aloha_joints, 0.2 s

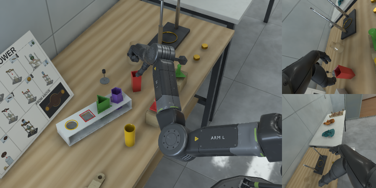R joints 11 134 29 136 -87 80 -9, 382 -304 1201, 76 16 -62, 3 -98 -22, 96, tips 15 -12 123, 21 106 124, 4 106 125, -13 107 122, -28 104 102. L joints 60 11 -56 82 28 -60 0, 622 -30 882, 41 10 -91, -61 77 -19, 54, tips 15 -12 124, 24 -81 125, 7 -82 125, -10 -40 66, -21 -39 59. Torso joints 262. Base. Camera 100 854 1800, 34 -60 -72, -87 -50 1
[1.045, 0.194, -0.973, 1.427, 0.491, -1.041, 0.005, 0.57, 0.015, -0.012, 0.124, 0.024, -0.081, 0.125, 0.007, -0.082, 0.125, -0.010, -0.040, 0.066, -0.021, -0.039, 0.059, 0.192, 2.345, 0.501, 2.377, -1.517, 1.398, -0.159, 1.00, 0.015, -0.012, 0.123, 0.021, 0.106, 0.124, 0.004, 0.106, 0.125, -0.013, 0.107, 0.122, -0.028, 0.104, 0.102, 0.262, 0.000, 0.000, 0.000]

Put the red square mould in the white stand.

[1.011, 0.194, -0.983, 1.401, 0.469, -0.993, 0.002, 0.57, 0.015, -0.012, 0.124, 0.024, -0.081, 0.125, 0.007, -0.081, 0.125, -0.010, -0.040, 0.067, -0.021, -0.039, 0.059, 0.191, 2.346, 0.502, 2.377, -1.516, 1.398, -0.158, 1.00, 0.015, -0.012, 0.123, 0.021, 0.106, 0.124, 0.004, 0.106, 0.125, -0.013, 0.107, 0.122, -0.028, 0.104, 0.102, 0.262, 0.000, 0.000, 0.000]
